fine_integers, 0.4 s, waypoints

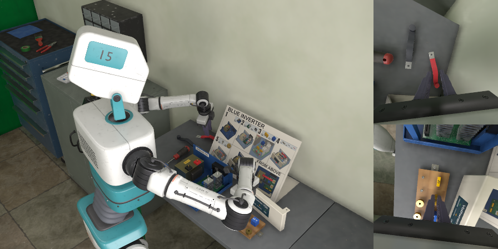R 435 -289 37, 0 0 -100, 98 18 0, 8. L 632 234 64, 25 18 -95, 78 54 31, 29. Base. Camera -339 -1123 1285, 43 69 -58, 84 -55 -4
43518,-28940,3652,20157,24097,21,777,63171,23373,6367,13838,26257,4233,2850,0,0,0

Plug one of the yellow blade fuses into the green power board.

43565,-28848,5452,20151,24090,37,44,63174,23376,6371,13838,26256,4234,2850,-18,0,0
